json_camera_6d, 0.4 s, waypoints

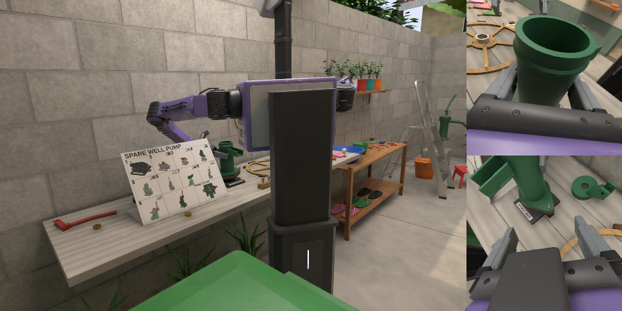R 130 -57 1484, -72 69 2, -18 -21 96, 94. L -36 -5 1435, 97 24 1, -5 23 -97, 76. Base. Camera 1282, -5 -97 -23
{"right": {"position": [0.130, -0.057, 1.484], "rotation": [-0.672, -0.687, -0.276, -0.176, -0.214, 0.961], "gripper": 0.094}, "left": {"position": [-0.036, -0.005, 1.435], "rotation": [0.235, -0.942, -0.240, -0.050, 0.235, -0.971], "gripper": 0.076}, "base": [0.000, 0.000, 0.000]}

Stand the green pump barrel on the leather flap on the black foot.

{"right": {"position": [0.131, -0.058, 1.482], "rotation": [-0.671, -0.688, -0.277, -0.176, -0.216, 0.960], "gripper": 0.094}, "left": {"position": [-0.036, 0.000, 1.435], "rotation": [0.224, -0.946, -0.236, -0.051, 0.230, -0.972], "gripper": 0.060}, "base": [0.000, 0.000, 0.000]}
